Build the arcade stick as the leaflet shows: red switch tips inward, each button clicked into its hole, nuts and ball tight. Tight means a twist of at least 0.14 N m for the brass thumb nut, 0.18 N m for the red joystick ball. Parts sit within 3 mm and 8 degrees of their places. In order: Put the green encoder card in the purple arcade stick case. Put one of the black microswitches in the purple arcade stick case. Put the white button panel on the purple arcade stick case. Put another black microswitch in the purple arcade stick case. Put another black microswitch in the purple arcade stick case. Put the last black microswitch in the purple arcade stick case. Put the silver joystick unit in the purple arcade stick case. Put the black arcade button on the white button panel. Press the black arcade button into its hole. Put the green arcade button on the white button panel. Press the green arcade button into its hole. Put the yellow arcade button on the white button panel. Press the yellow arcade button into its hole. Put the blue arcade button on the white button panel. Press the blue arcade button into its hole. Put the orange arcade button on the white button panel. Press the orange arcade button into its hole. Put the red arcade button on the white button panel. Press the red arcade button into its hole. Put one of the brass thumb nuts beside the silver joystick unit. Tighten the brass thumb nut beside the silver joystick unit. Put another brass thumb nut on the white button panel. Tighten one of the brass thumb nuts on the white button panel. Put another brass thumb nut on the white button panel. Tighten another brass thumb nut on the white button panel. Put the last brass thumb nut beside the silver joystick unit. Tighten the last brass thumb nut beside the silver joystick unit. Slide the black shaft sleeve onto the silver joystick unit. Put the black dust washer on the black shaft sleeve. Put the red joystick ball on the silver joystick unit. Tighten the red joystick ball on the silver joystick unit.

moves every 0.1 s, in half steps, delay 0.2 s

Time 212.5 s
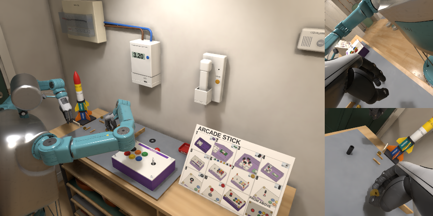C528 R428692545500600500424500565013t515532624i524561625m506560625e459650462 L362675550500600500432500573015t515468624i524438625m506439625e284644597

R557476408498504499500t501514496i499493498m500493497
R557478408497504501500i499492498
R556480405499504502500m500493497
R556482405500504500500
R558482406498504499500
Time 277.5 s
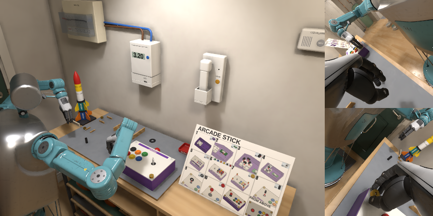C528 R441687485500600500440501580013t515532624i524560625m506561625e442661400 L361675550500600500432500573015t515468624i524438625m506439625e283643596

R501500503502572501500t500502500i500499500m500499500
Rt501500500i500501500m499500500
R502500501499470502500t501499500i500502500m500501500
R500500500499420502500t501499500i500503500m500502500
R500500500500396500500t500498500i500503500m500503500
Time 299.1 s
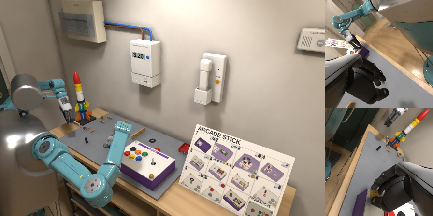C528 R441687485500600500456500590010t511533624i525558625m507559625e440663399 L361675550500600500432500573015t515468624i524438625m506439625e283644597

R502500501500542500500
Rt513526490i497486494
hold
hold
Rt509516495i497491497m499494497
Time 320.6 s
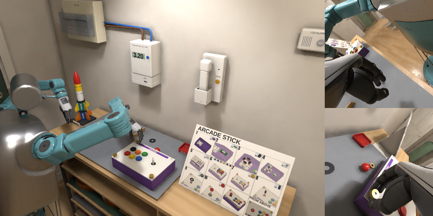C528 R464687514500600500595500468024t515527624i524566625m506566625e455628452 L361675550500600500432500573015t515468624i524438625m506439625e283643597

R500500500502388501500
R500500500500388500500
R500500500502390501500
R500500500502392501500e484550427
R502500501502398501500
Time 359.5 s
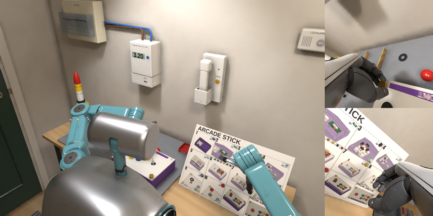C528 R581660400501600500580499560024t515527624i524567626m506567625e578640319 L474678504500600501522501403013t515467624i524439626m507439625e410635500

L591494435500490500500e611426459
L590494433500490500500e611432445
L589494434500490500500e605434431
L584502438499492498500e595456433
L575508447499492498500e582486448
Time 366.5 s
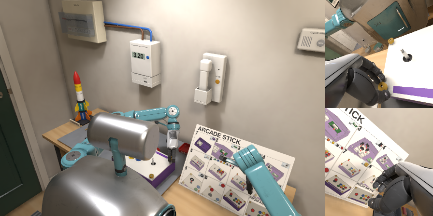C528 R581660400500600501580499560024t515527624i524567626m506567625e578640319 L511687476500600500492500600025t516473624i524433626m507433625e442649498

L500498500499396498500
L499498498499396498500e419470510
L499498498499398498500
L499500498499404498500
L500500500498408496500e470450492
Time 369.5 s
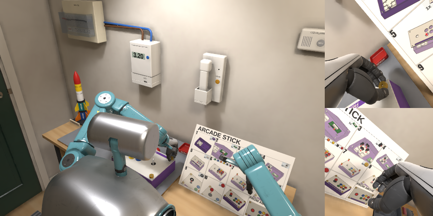C528 R581660400500600501580499560024t515527624i524567626m506567625e577640319 L511687477500600500434500425013t515468624i524439625m506441624e430621493

L499500498499596498500t500490497i499506498m500503498e445534518
L499500498497588499500
L500500500500584500500
L500500500500584500500m500505498e507576521
L500500500500588500500t502489497e526588519
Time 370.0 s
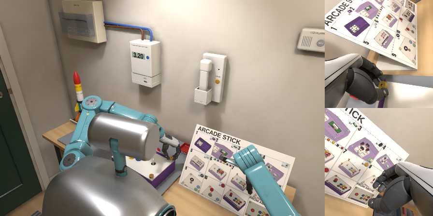C528 R581660400500600501580499560024t515527624i524567626m506567625e578640319 L511687477500600500401500511013t514467624i524439625m506440624e418632499

L500502500500596500500
L499502498500602500500
L499500498500604500500i499507498
L499500498500604500500e588514482
L499500498503604501500
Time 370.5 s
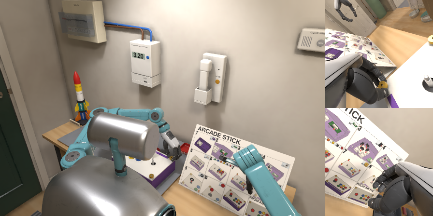C528 R581660400500600500580499560024t515527624i524567626m506567625e577640319 L511687477500600500445501584013t515468624i524439625m506440624e431648501

L499500498503580501500t501494498i499503499m500502499
L497500499501540502500t500499500i500499500m500499500
Lt500501500
Li500498500m500498500
Lt501501500i500497500m500498500
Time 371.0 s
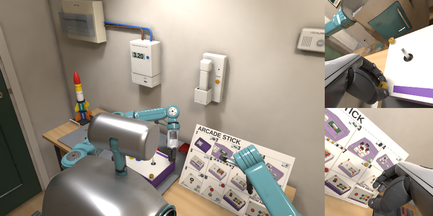C528 R581660400501600500580499560024t515527624i524567626m506567625e577640319 L511687477500600499498501600015t514470624i523439625m506439624e446649496

Lt501501500i500496500m500497500
Lt501501499
Li500499500
L500500500502492499500t500501500i500499500m500499500
L500502500502456499500m500498501e459494516
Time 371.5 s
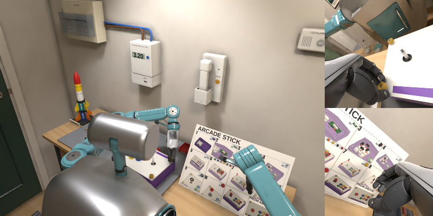C528 R581660400500600501580499560024t515527624i524567626m506567625e577640319 L511687477500600500498500600021t515471624i524435625m506436624e446649496

L501500502500420500500t500501501i500499500
L498500501499402498500
L500500500499396498500t500501500e412480518
L500500500499396498500i500499500m500499500
L500498500499398498500
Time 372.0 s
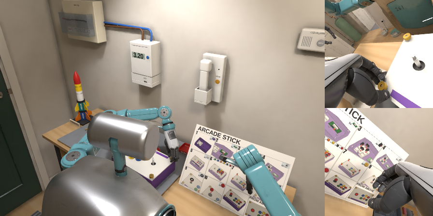C528 R581660400500600501580499560024t515527624i524567626m506567625e577640319 L511687477500600501443499582024t515473624i524434625m506434625e428647501

L500498500499402498500e452450495
L501498497499408498500
L501498497499410498500
L500500500499410498500e511480495
L500500500499408498500
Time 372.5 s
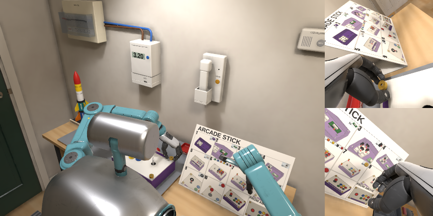C528 R581660400500600501580499560024t515527624i524567626m506567625e577640319 L511687477499600501400499506025t515473624i524433625m506433625e419635500

L502500499499402498500
L502498499502398499500
L503498501502398499500
L500498500500396500500e592462461
Re502504504 L500500500500396500500
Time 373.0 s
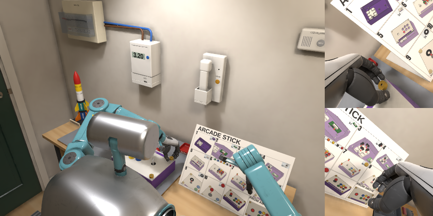C528 R581660400500600500580499560024t515527624i524567626m506567625e577640319 L511687477500600500432500427025t515473624i524433625m506433625e434629496

L500500500501396502500t500496500i500504500m500505500e587482454
Re499502498 L500502500499396503500e580480449
L499500498501398502500t500496500m500505500e572466437
L499500498501398502500t500501500i500504500m500503500e563466434
L502498499502416499500t501498500i499500500m500501500e547478448
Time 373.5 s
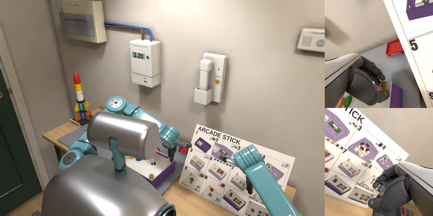C528 R581660400501600500580499560024t515527624i524567626m506567625e577640319 L511687477500600500530500405018t515470624i524437625m506438625e455622483

L500498500502456499500t502492498i500502499m500502499
L500500500500506500500t502485496i499505498m500506497
L501500502500558500500t502485495i500506498
L499500503500590500500t501486496
L499500503500602500500i499505499
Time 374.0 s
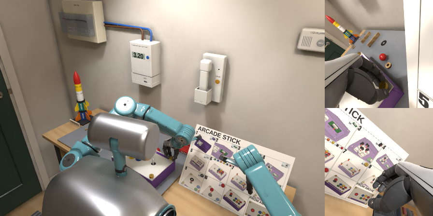C528 R581660400500600501580499560024t515527624i524567626m506567625e577640319 L511687477500600500555500417014t515468624i523439624m506440624e459618478

L501500502500604500500
L500498500500606500500
L500500500498606501500
L500500500498604501500e409522546
L500500500500604500500
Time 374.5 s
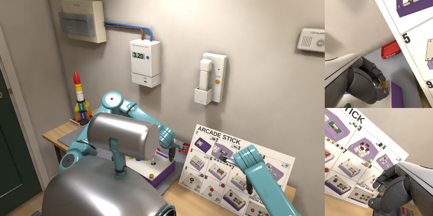C528 R581660400500600501580499560024t515527624i524567626m506567625e577640319 L511687477500600500466500406013t516468624i523439625m506440624e439619489

L500500500500606500500t500488496e413534535
Re503506503 L500500500500602500500
L499500498499594498500
L499500498499588498500t500489497
L500500500500584500500
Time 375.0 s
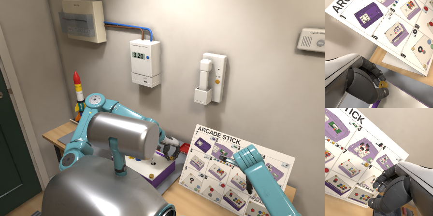C528 R581660400500600501580499560024t515527624i524567626m506567625e578640319 L511687477499600501404499472013t516467624i523439625m506440624e420627497

L502500499500584500500e505572520
L500500500500588500500e522584519
L498502501500592500500
L499502498501598502500t500490497m500504499
L499500498501602502500
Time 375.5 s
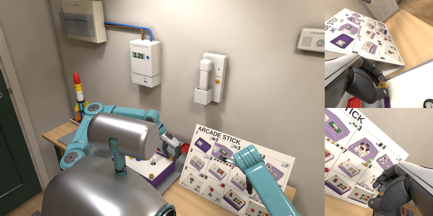C528 R581660400500600500580499560024t515527624i524567626m506567625e578641320 L511687477500600500413500549013t515467624i523439625m506440624e422644502

L499500498500604500500t500491497i500505498e587518483
L499502498500604500500
L499500498501584502500t500495499i500502500m500503499
L499500498501544502500t500499500i499499500m499500500
L497500499503512501500t501500500i499498500m500498500
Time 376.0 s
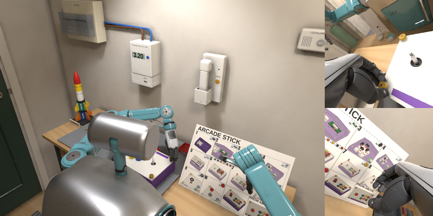C528 R581660400501600500580499560024t515527624i524567626m506567625e578640320 L512687477501600499486501599013t515468624i524440624m507440625e444649497

Lt500500499i500497500m500497500
Lt500501499i500497500m501497500
Lt500501499i500497500m500497500
Lt501502500
L501500502500480500500
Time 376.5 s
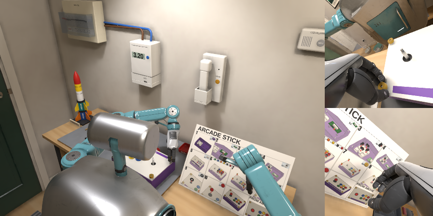C528 R581660400500600501580499560024t515527624i524567626m506567625e578641320 L511687477500600500498500600019t514471624i523436625m507437625e446649496

L501502502500440500500m500498500e445494520
L498502501502410499500
L498498501502400499500i501499500
L500498500499398498500i501499501e414474514
L502500499498396496500
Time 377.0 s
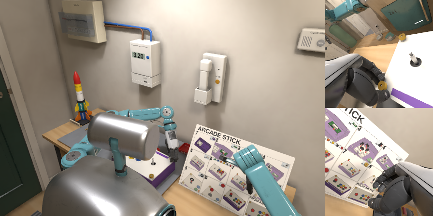C528 R581660400500600501580499560024t515527624i524567626m506567625e578640319 L511687477500600501452499588023t515472624i523435625m506434625e431648501

L499500498498398496500
L499498498499406498500
L500498500499410498500e486448489
L500500500499410498500e504460489
L499498498499410498500e522484495
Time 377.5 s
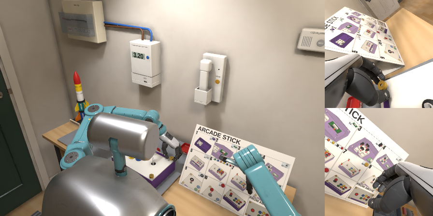C528 R581660400500600501580499560024t515527624i524567626m506567625e578641320 L511687477499600501400499508024t515473624i524434626m506434625e418636500

L502498499499406498500
L502500499499400498500t500501501
L502500499500398500500e579462475
L500500500500396500500
Re499500498 L500498500500396500500e594464455
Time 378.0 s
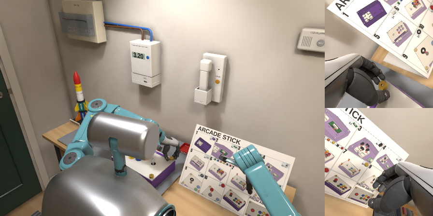C528 R581660400500600500580499560024t515527624i524567626m506567625e578640320 L511687477500600499424500435025t515473624i524434626m506434625e431630497

L500500500501396502500t500497500i500503500m500501501
L500500500501396502500t500494500i500506500m500504501e586488452
L499500498501398502500t500494500m500505500e575478447
L499500498501398502500t500498499i500502499m500501499e568466436
L500500500501400502500t501494498i499502499m500501499e557468437
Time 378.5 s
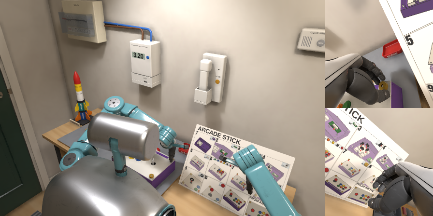C528 R581660400501600500580499560024t515527624i524567626m506567625e578640319 L511687477501600500509500400019t515470625i524438626m506436626e453623485

L503500501500430500500t502492498i499503499m500502499
Lt502489497i499504499m500504499e513496485
L498500501500528500500t503486496i499506498m500505498
L498500501500576500500t503487496
L499500503500600500500t502487496i499507498
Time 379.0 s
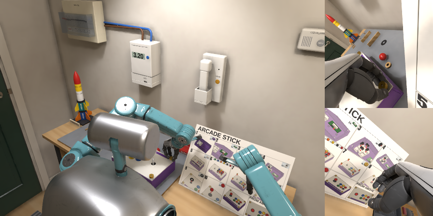C528 R581660400500600501580499560024t515527624i524567626m506567625e578640319 L511687476500600500557500418014t514468624i523439625m506439624e460619477

L499498503500604500500
L500498500500604500500i499506498
L500500500500606500500
L500500500500606500500t501488496e409516547
L500498500500606500500t501489497
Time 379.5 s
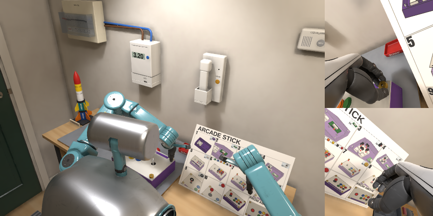C528 R581660400500600501580499560024t515527624i524567626m506567625e578640319 L511687477500600500478500402013t515468624i524439625m506440624e442618488

L500500500500606500500e408532539
L500500500500606500500
L499500498500600500500
L499500498499594498500
L499500498499588498500
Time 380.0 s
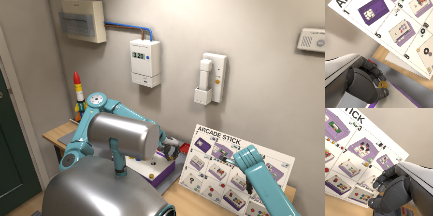C528 R581660400500600501580499560024t515527624i524567626m506567625e578640319 L511687477499600500408499461013t515467624i524439625m507440624e422626497

L500500500499584498500
L500500500500584500500e511578519
L499500498500590500500
L499500498500596500500
L499500498500600500500
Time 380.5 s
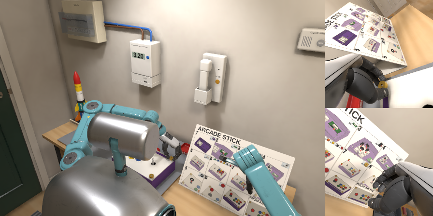C528 R581660400501600501580499560024t515527624i524567626m506567625e578640319 L511687477500600500408500539013t515467624i524439625m506439624e421642501

L499500498500602500500
L499500498500604500500e589512479
L499500498503602501500t500491498i500505499
L499500498503568501500t500496499i500502500m500501500
L499500498501528502500t501500500i500499500m500499500
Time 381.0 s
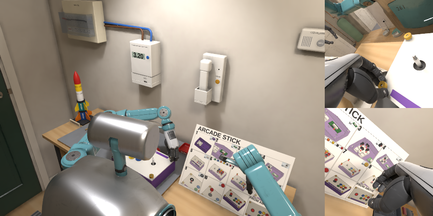C528 R581660400501600500580499560024t515527624i524567626m506567625e578640319 L511687477501600500486501599013t514468624i524439625m506439624e442649498

Lt501500500i500498500m500498500
Lt501501500i500497500m500498500
Lt500501499i500497500m500497500
Lt500502499i500497500
hold
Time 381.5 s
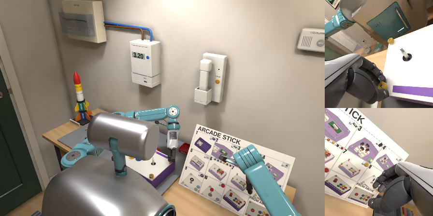C528 R581660400500600501580499560024t515527624i524567626m506567625e578640319 L511687477500600499498501600018t514471625i524437625m506437624e446649496

L500500500502496499500
L500500500502464499500t501501500i500499500m500499500
L499500503500426500500t501501501i500499500m500499501e430494525
L499500503500404500500i500499500m500498501
L498500501499396498500
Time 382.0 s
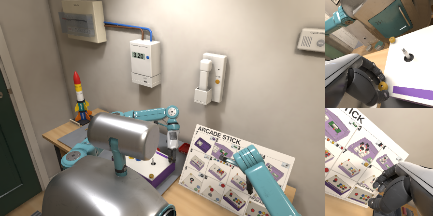C528 R581660400500600501580499560024t515527624i524567626m506567625e578640319 L511687477500600501472499596023t515473624i524434625m507435624e439649499

L500498500499396498500e417472511
L500498500499398498500
L499498498499402498500
L499500498499406498500e470448492
L500500500499410498500
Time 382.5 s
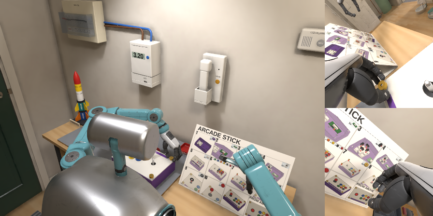C528 R581660400500600501580499560024t515527624i524567626m506567625e578640319 L511687477499600501409499542024t515473625i524434625m507433625e420641501

L500498500499412498500e510476493
L502498499499408498500
L502500499499402498500
L502498499502398499500
L502498499502398499500
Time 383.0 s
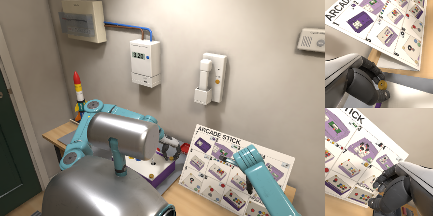C528 R581660400501600500580499560024t515527624i524567626m506567625e578640319 L511687477500600500408499460024t515473625i524434625m506433625e424632499

L503500501500398500500e593464463
Re497496499 L501500502500396500500e591464453
L500500500500396500500t500495500i500503500m500504500
L499502498501396502500t500494500i500504500m500505500e582494454
Re503504503 L499500498501396502500i500504500m500505500e573480443
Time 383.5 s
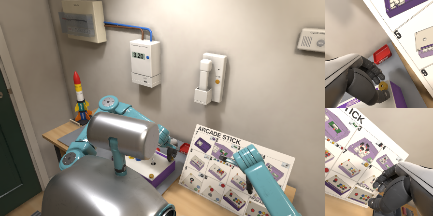C528 R581660400501600500580499560024t515527624i524567626m506567625e577640319 L511687477501600500479500402024t515473625i524434625m507433625e447625489

L497500499501398502500t501498499i500499500m500500499e563462434
L500500500500410500500t501494498i500501499m500501499e552468439
L503498501500446500500t502490497i499503499m500502499
L501500502498494501500t502485495i499505498m500505498
L499500503498548501500t503486496i499505499
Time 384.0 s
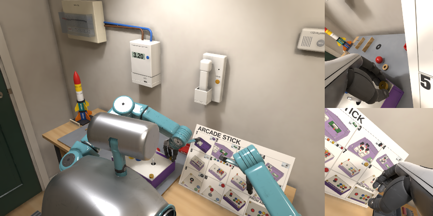C528 R581660400500600500580499560024t515527624i524567626m506567625e578640319 L511687476500600501561500421016t514469624i524437625m506438624e462619476

L499500503500586500500t503485496i499505499m499505498
L499500503500602500500
L499500503500604500500
L499500503500604500500t501486496m500503499
L501500502498604501500t501487496e412510548
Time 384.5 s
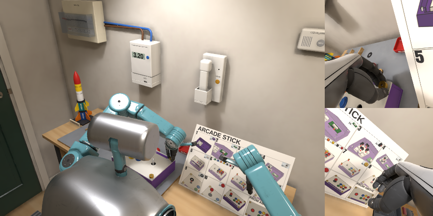C528 R581660400500600501580499560024t515527624i524567626m506567625e578640319 L511687476500600500507500400013t515467624i523439625m506440624e450617484

L501500502498606501500t500488496i500504499
L500500500500606500500m500502499e407526542
L500500500500606500500t500489497
L500500500500604500500
L500500500499598498500
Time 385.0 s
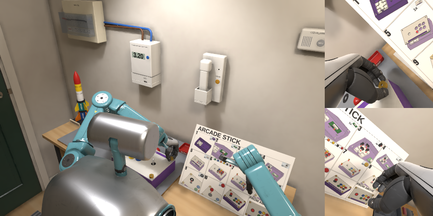C528 R581660400500600501580499560024t515527624i524567626m506567625e578640319 L511687477499600500423500436013t515467624i524438625m506439624e427622495

L500500500499590498500t500490497
L502500499500584500500
L502500499500584500500t501491497e499560518
L502500499500586500500i499504499e517580519
L500500500500592500500
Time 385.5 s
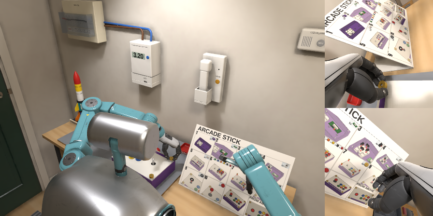C528 R581660400500600501580499560024t515527624i524567626m506567625e578640319 L511687477500600501401500515013t514467624i524438625m506439624e418635500

L500500500500598500500t501490497
L501500497501602502500t501489497i499505498m500505499
L501500497501602502500
L499500498501604502500e594510475
L499500498501592502500t500492498i500503499m500502499
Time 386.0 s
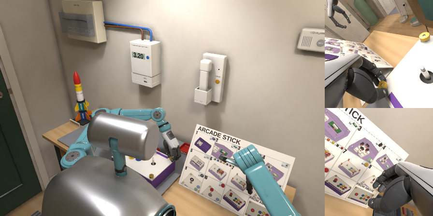C528 R581660400501600500580499560024t515527624i524567626m506567625e578640319 L511687477500600500448500586013t514467624i523438625m506439624e434649500

L498500496501554502500t500498500i500501500m500500499
Lt500501500i500499500m500499500
L497500499i500498500m500498500
Lt500501499i500497500m500497500
Lt500501499i500496500m500497500
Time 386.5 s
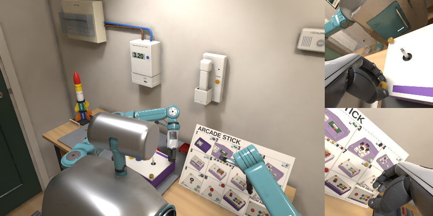C528 R581660400501600500580499560024t515527624i524567626m506567625e578640319 L511687477501600499498501600016t513470625i523438625m506439624e445649496

Lt501502499i500498500m500497500
Lt501501500
L500500500500500500500
Lt500501501i500499501
Lt501501501m500499501
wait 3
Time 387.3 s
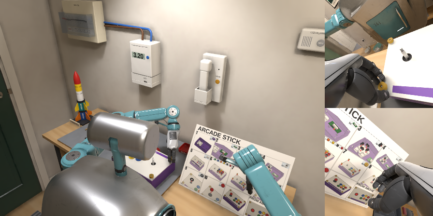C528 R581660400500600501580499560024t515527624i524567626m506567625e578640319 L511687477500600500498500600024t515473625i524434626m506434625e446649496

L501500502500492500500
L501500502500454500500e453494517
L500500500500412500500
L498500501500392500500
L498500501499388498500e404474517
L499500498499394498500i500499500
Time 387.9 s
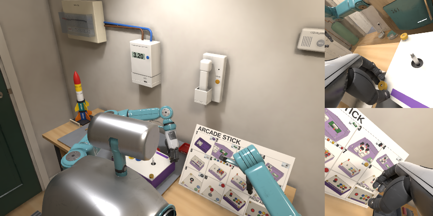C528 R581660400500600501580499560024t515527624i524567626m506567625e578640319 L511687477499600501439499579024t515473625i524434626m506434625e432648501

L499498498499402498500e442448498
L500498500499408498500
L500498500499412498500e481440487
L501500497499412498500m501499500
L501500497499412498500e518444481
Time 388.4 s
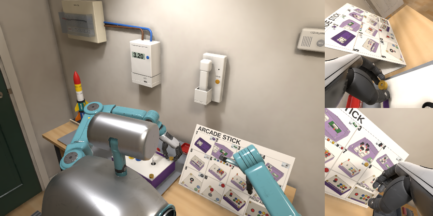C528 R581660400500600500580499560024t515527624i524567626m506567625e578640319 L511687477499600500401499511024t515473625i524433626m506434625e418634500

L502500499499410498500
L500498500501404497500
L500500500500396500500e576460470
L502500499500388500500
L502500499500386500500
